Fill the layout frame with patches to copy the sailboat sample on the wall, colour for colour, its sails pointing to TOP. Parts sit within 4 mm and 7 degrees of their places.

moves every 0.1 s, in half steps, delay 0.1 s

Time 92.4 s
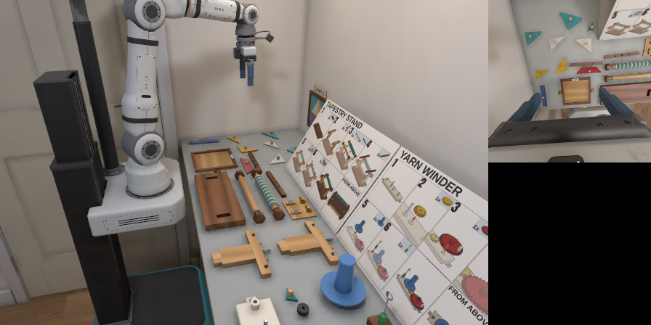C528 R502581572501600501523500403110e429516514

hold
B496500501
B486500503
B473500506
B462500510
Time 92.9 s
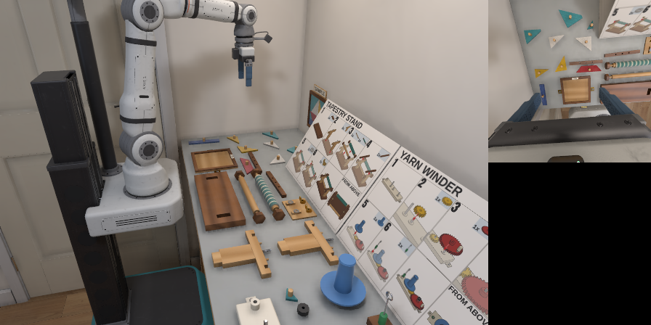C528 R498581571500600500523500403110e426516513

B456499513
B455499515
B460499515
B470499513
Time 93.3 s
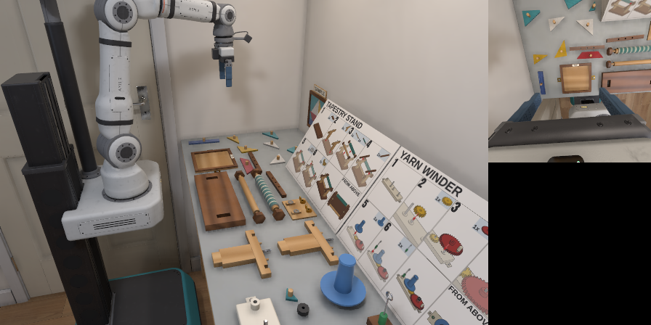C528 R480581569501600501525500403110e410516510

B484499509
hold
hold
hold
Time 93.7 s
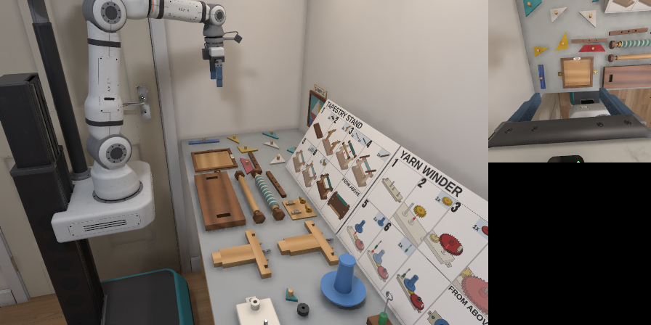C528 R474581569501600501527500404110e402516508

hold
hold
hold
hold
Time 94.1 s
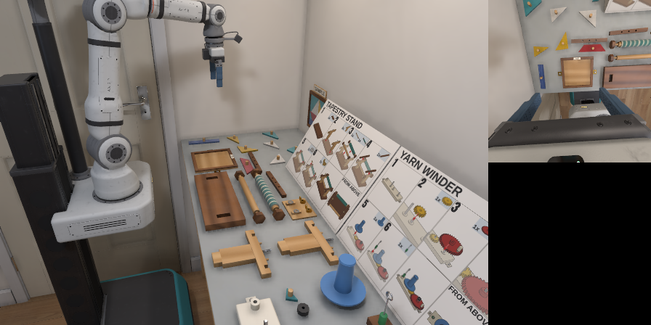C528 R473581569501600501527500404110e402516508

R496504506500492500460 B500500500
R492514514501484497460
R484534530502468495460
R475554542502452495460
R472574549504442494460
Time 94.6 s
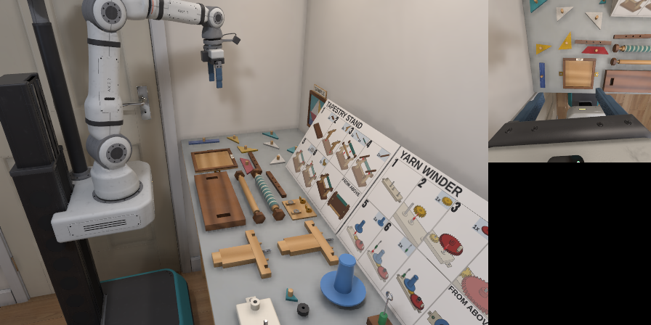C528 R472584572502600501537501407092e402516509

R471586552506440493460
R469594553506442493460
R469600555506442493460
R469606555507440495500
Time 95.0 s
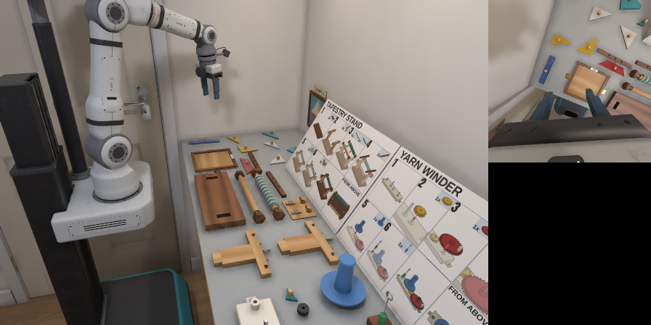C528 R466601582505600506571500429056e403517513

R469610553509440496500
R467614553509440496500
R467618553510440498500
R469616553510442498500
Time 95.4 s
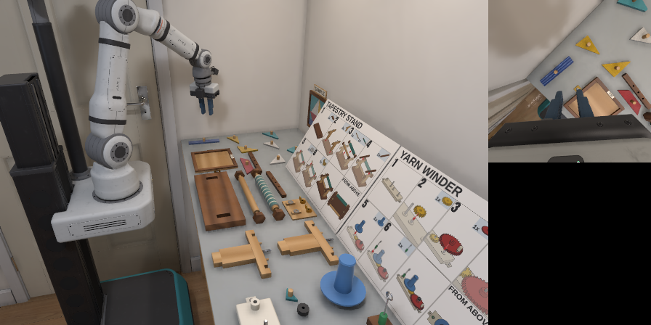C528 R460623594505599513593500464025e408519521

R472608549508446499500
R476586537506458500500
R483562524504472500500
R494532511504488500500
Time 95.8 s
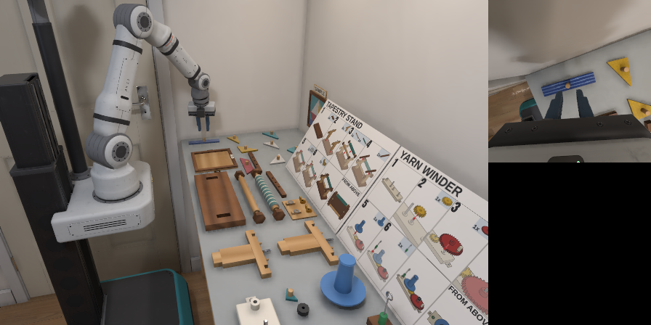C528 R454644603500598518600500501025e415525535

hold
hold
hold
hold
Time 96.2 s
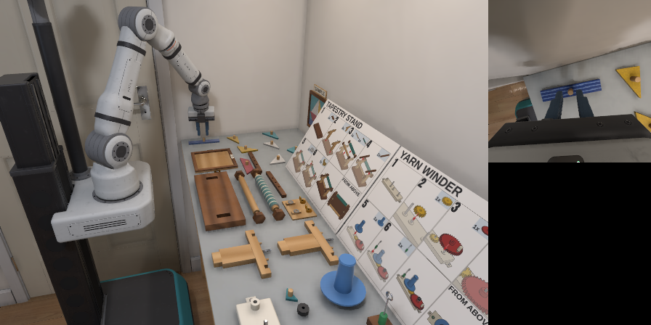C528 R453648605499598520600500506025e416527537

R502520499
R503538501
R503540501
R501526502500500500475
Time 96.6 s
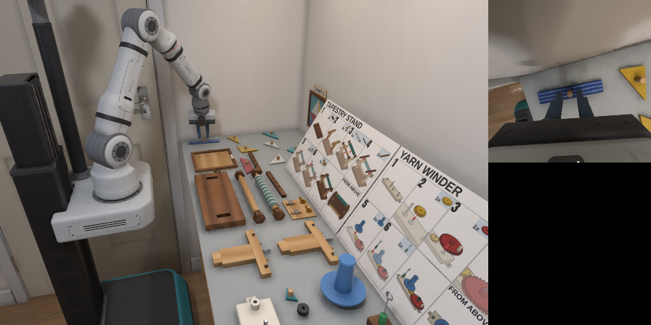C528 R453653605499598520600500506025e418528539

hold
R500504500
hold
hold
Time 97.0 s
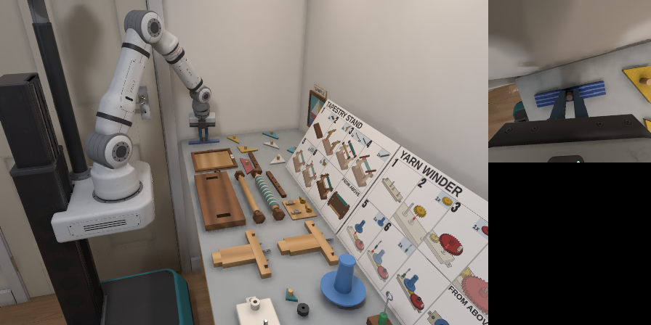C528 R454656605499598520600500506011e419529541

hold
R500496500
R500482500
R499464498500502500500
R499446487500512500500
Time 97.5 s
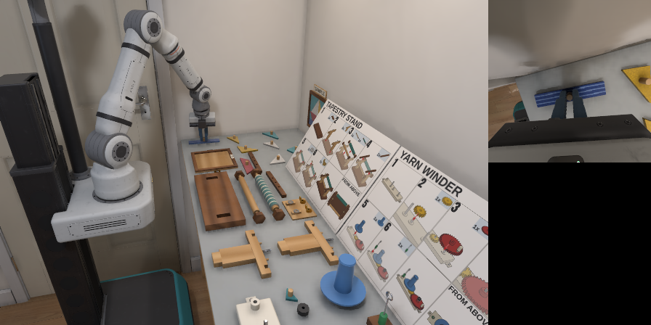C528 R454655605499598520600500506010e419529541

R501440470500526500500
R502452439499552498500
R503472413499576498500
R503488396500590500500
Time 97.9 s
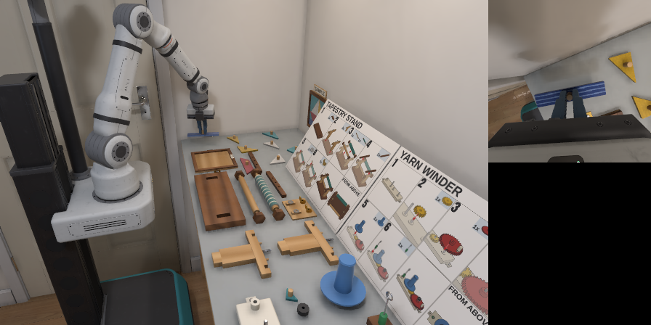C528 R454644599503598520599500488010e413523531

R505496389498596501500
R504500387498598501500
R502502388497598499500
R502506388497596499500
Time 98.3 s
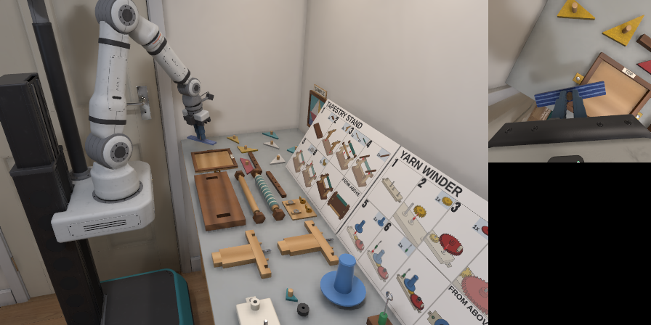C528 R455643578514598515572500430010e406518518

R500514395498590501500
R502522420500568500500
R500526449499544498500
R500518477497522499500
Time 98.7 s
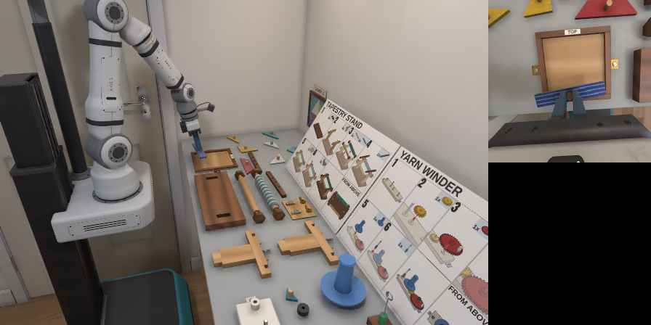C528 R455645557519598505520501402010e402516511

R499508492498508501500
hold
hold
R500500500
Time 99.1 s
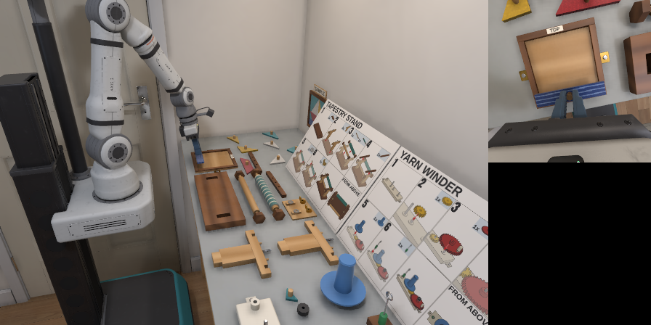C528 R455647554520598502510500401010e403517512

R503506501497500499500
R505518502495498498500
R506526504493498498500
R503526503493500498500
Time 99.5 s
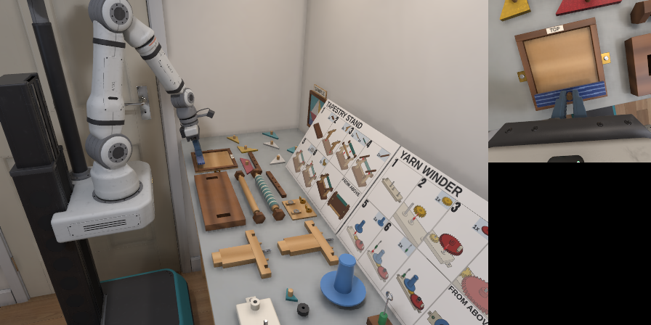C528 R455650554521598500511498401010e405517514

R498516501
R493508503
R493506503503500501500
R494508502507500502500
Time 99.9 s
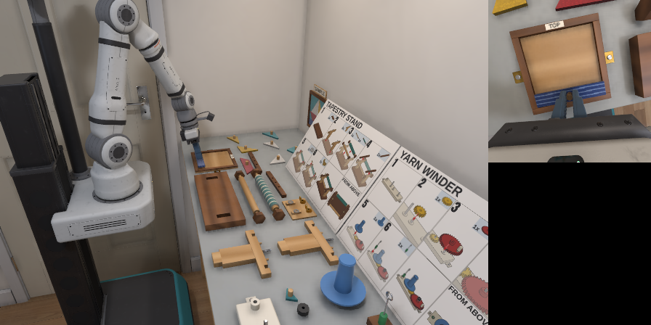C528 R455653555521598497511495401010e408518518

R498510501510500503500
R497508499507500502500
R497506499503500501514
hold
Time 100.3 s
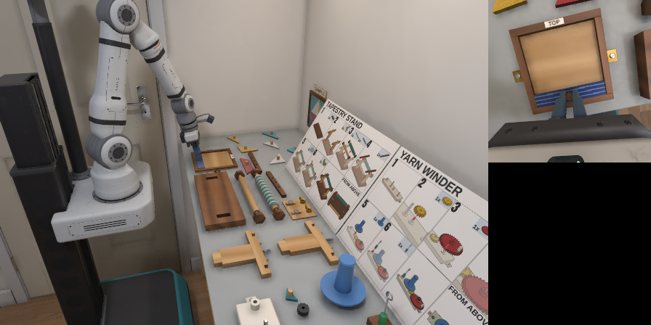C528 R455654555520598502511500401010e408518517

hold
hold
hold
hold
R500492500
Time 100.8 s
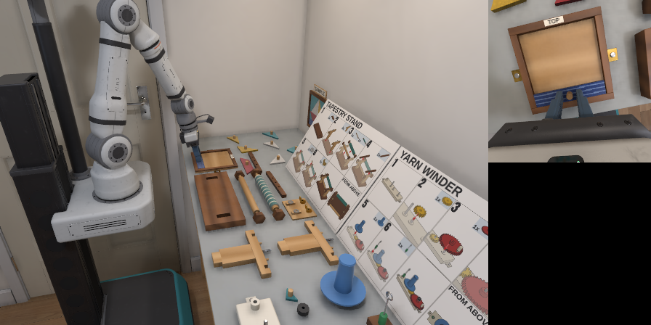C528 R454655555520598502511500401024e408518518

R500476500
R503452492
R511424479
R524422450501500502500
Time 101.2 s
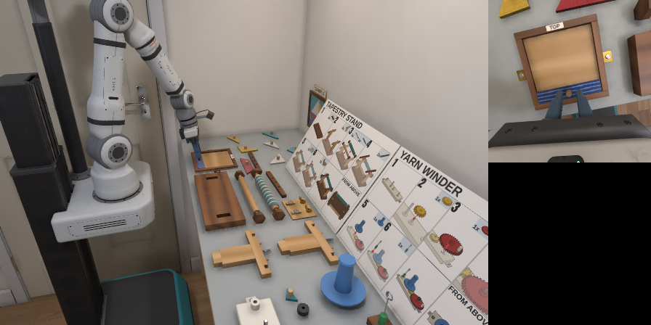C528 R455648554520598502511500401024e405517514

R535442418501500504500
R547472392500500504500
R551490382498500505500
R552500379498500505500
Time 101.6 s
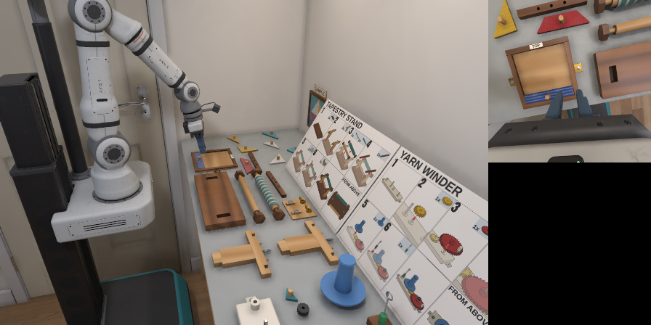C528 R461638540518598503511501401024e395515501

R553502377
R553502377497500503500
R553502377497500503500
R553502377498500505500
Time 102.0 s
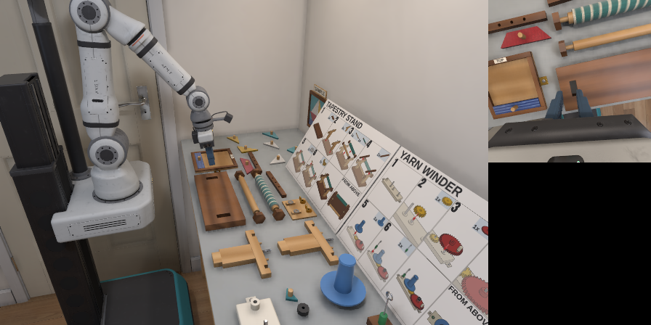C528 R473638512515599503511501401024e397515500

R553502375
R553502375497502503500
R555502376497502503500
R555502376498500505500
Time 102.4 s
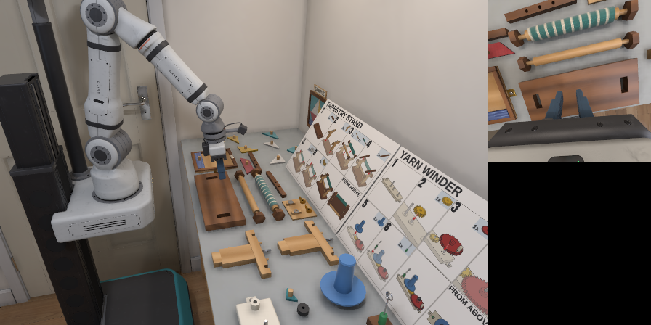C528 R483638488512599502511501401024e407516496

R555502374
R553502375497500503500
R553504375497500503500
R555504376498500505500
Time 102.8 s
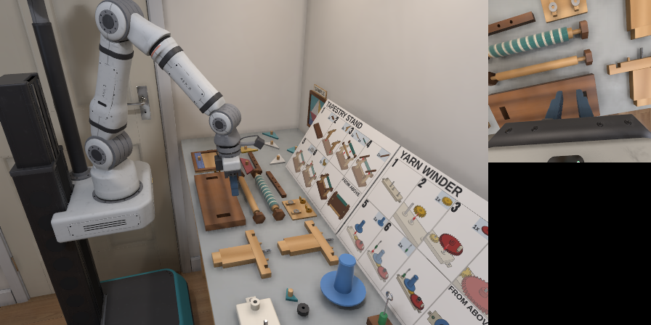C528 R492638466510600502511501401024e419520488

R555504374498500505500
R555502374498502505500
R555502374
R555504376497500503500
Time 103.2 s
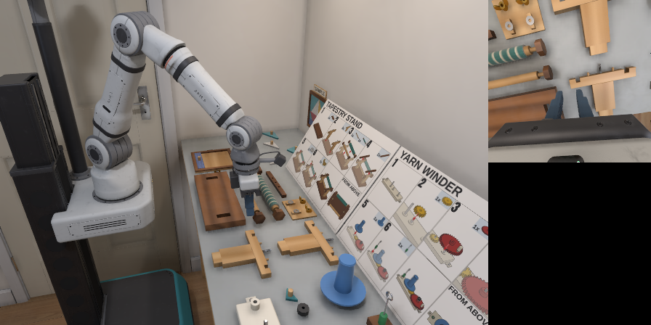C528 R504638438506600502511501401024e432526476

R555504376498500505500
R553504375498500505500
R555504374
R553508377499500503500
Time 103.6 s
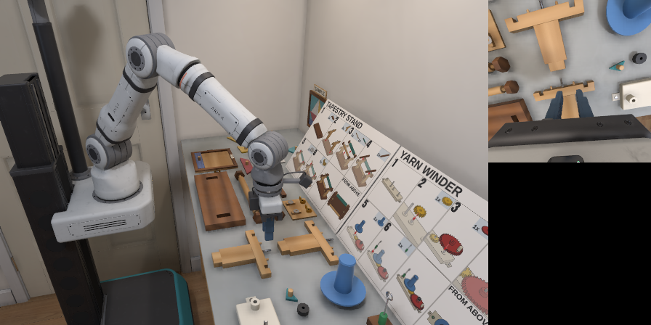C528 R515638413503600501511501401024e443538462

R553518381497500503500
R543534400497500503500
R531546430499500503500
R517540461
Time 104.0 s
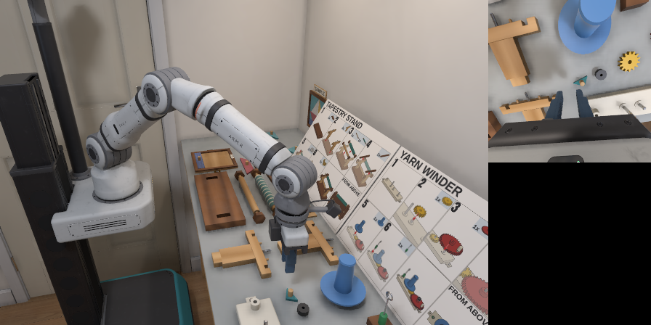C528 R523641393500600500511500401024e453555448

R507524485
hold
hold
hold
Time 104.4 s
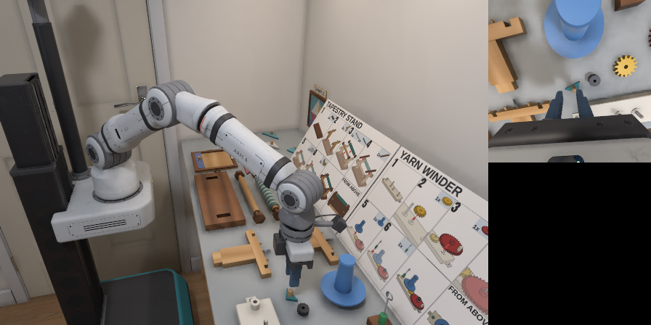C528 R525647388500600500511500401024e456562444

R498512490
R495524482
R496538484
R498540494
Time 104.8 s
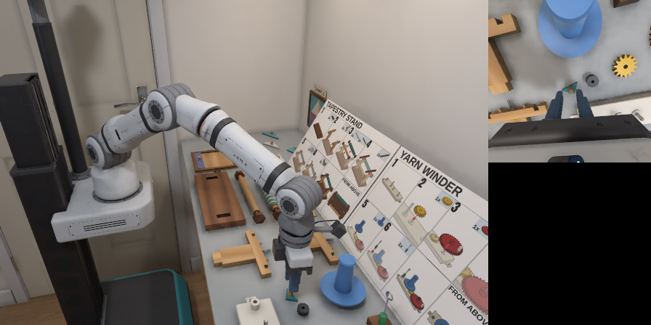C528 R525649386500600500511500401024e457564443

R500534500
R498524501500500500476
R500512500
hold
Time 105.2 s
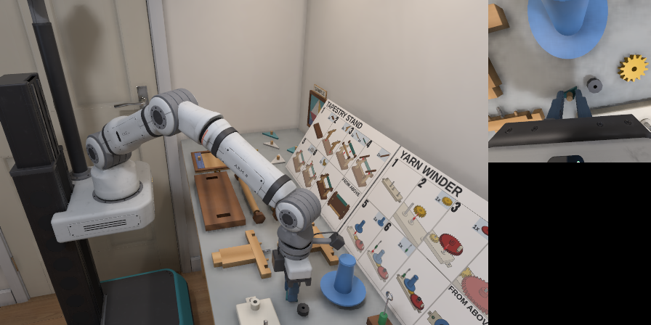C528 R525656386500600500511501401016e458566442

hold
R500498500
R500484500
R500468500
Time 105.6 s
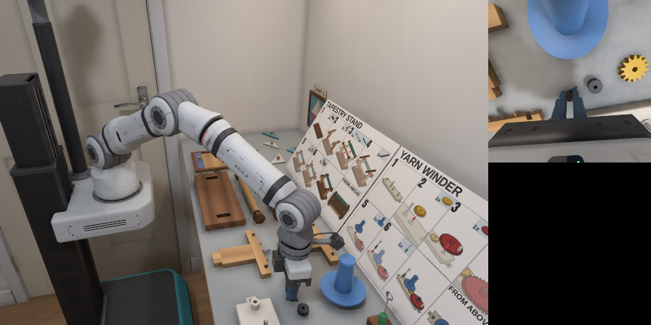C528 R525656386500600500511500401010e458567442

R500448500
R499440503
R495440515500502500500
R488448535500506500500
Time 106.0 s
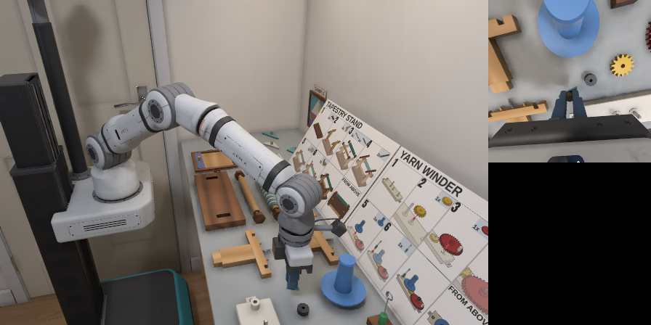C528 R525646386500600500511500401010e456563443

R473466570500512500500
R461480600500518500500
R454490620500522500500
R452494626501522502500
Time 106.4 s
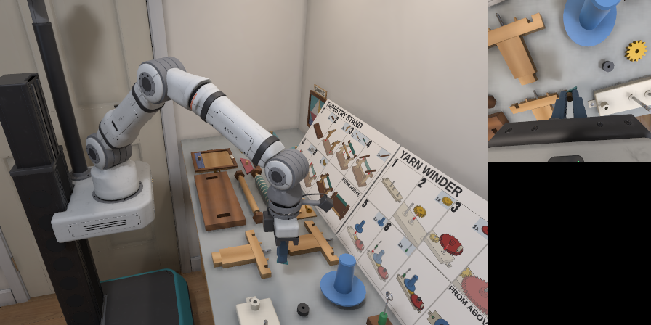C528 R519640401501600500501500400010e451550452

R452498627501522502500
R452500627501522502500
R452498627500522500500
R452498626500522500500
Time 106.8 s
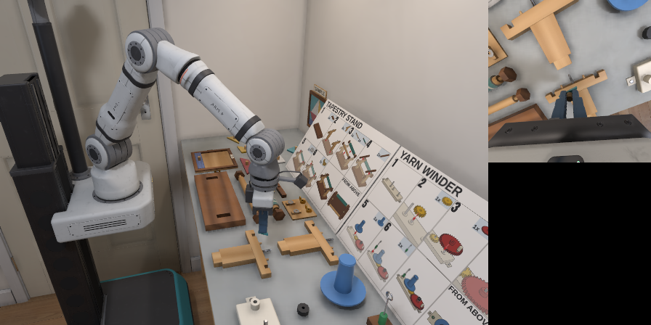C528 R511639424500600499488499401010e442535466

R452498627501524502500
R452500626503524501500
R454500625503522501500
R452498626502522499500
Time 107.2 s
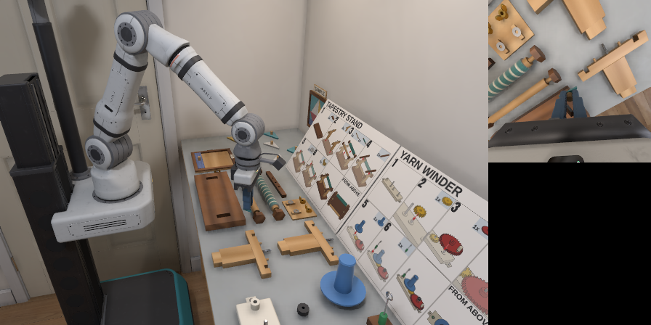C528 R500640452500600500470500405010e433526480

R454498627500522500500
R454500627500522500500
R454500625501522502500
R454498625503522501500
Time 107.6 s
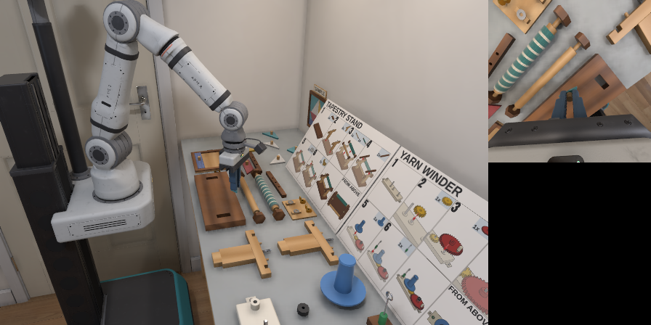C528 R492639475500600499457499410010e423521491

R454498627503522501500
R454500627502522499500
R454500627500522500500
R454498627501522502500
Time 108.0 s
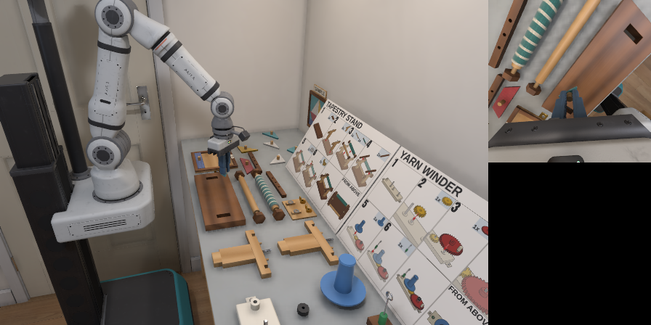C528 R482640503500600499442500418010e414518499

R456498626503524501500
R456500626502524499500
R454500627502522499500
R455500629503522501500
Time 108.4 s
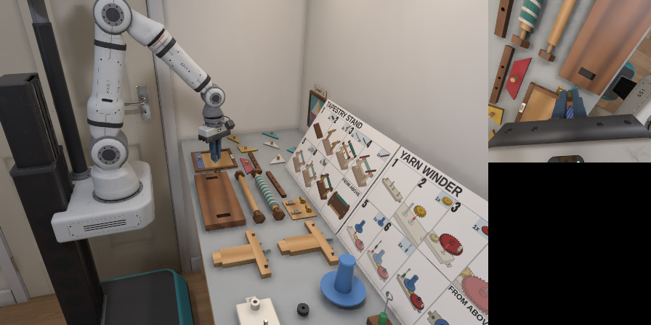C528 R472639528501600499430500429010e409517504

R457500628503522501500
R457502628501522502500
R458510625500522500500
R460522618502520499500
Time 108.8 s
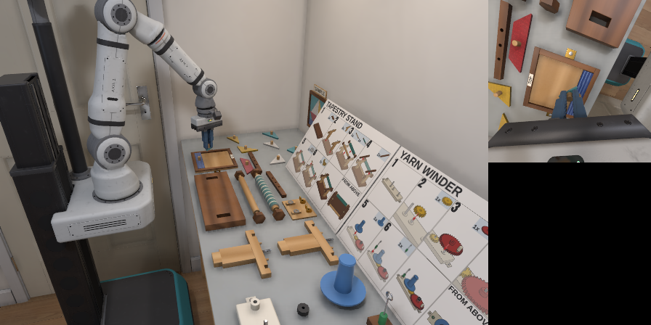C528 R463640554500600499420500440010e409517511

R470538591503516501500
R480546559503510501500
R492534529
R498514511
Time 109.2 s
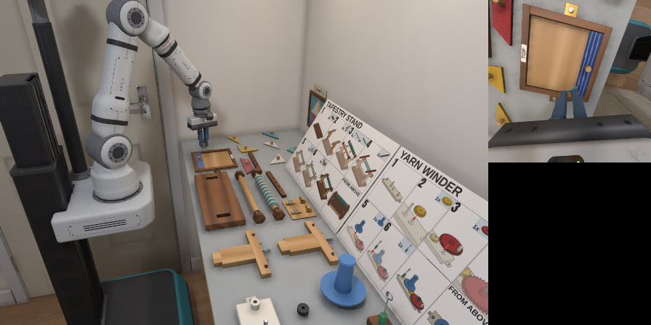C528 R458646569500600500414500448010e413521522

hold
hold
hold
hold
R500514500
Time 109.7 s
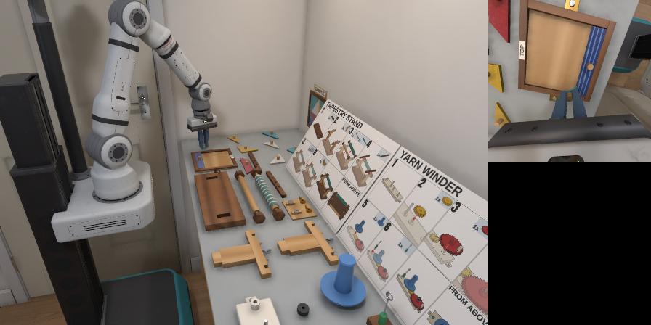C528 R457648570500600500414500449010e414521524

R502528499500502500500
R502534499
R500526500
R494516502
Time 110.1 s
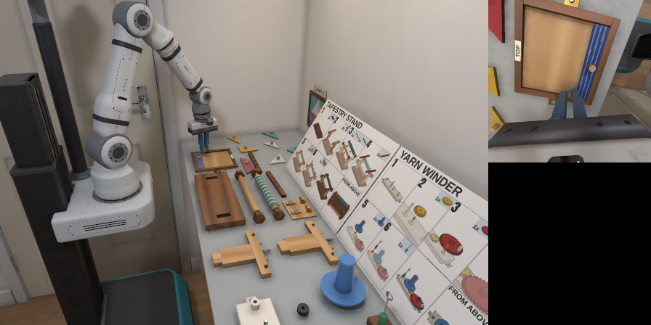C528 R458652570500600500414500449010e417523526

R491508505
R493504505
R496504501500500500515
hold
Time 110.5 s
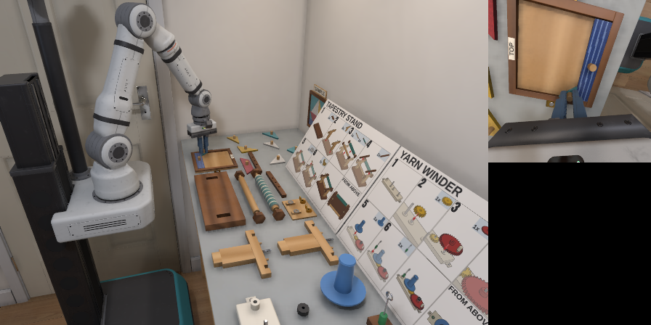C528 R457655571500600500414500449010e417523528

hold
hold
R500496500
R500484500
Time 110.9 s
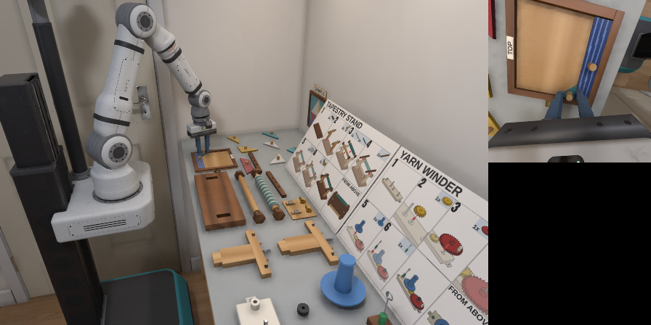C528 R456655571500600500414500449025e418523528

R502466499
R516444498
R535430495497500499500
R569442491495500498500
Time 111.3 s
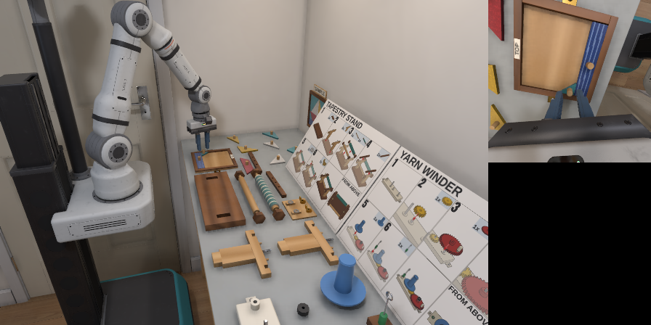C528 R457651571500600500414500449025e415522525

R599466485495500498500
R619488482494500496500
R623496481492500497500
R623500481492500495500
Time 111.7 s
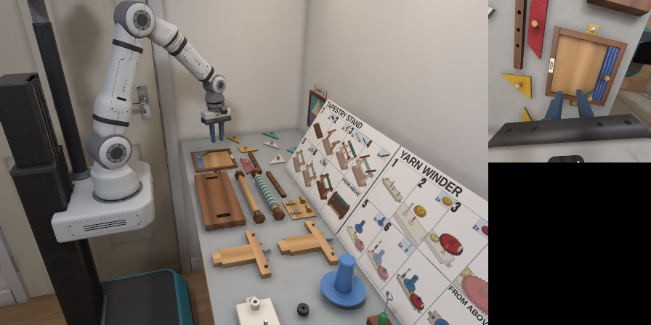C528 R472641569501600498414500449025e419523523

R628502481494502496500
R627502479493502494500
R625500480493500494500
R625500480492500495500
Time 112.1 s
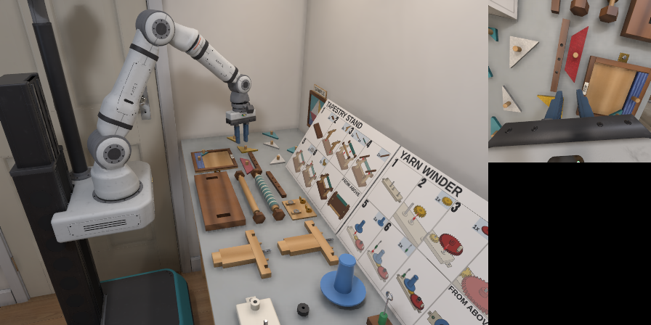C528 R500641564504600493413500450025e434529526

R628500481494500496500
R628502481493500494500
R626504482493500494500
R621512481493502494500
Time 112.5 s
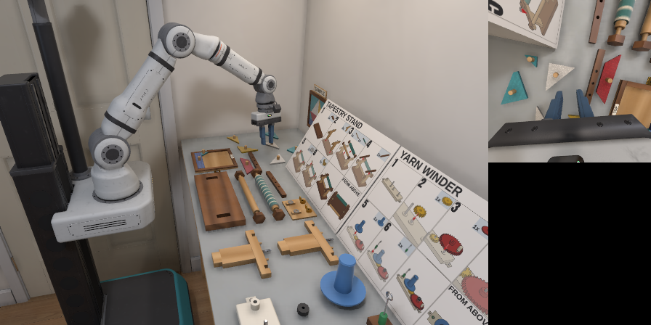C528 R525640560507599488413500450025e448539529

R615524482494502496500
R587538486494500496500
R557544491
R525532499
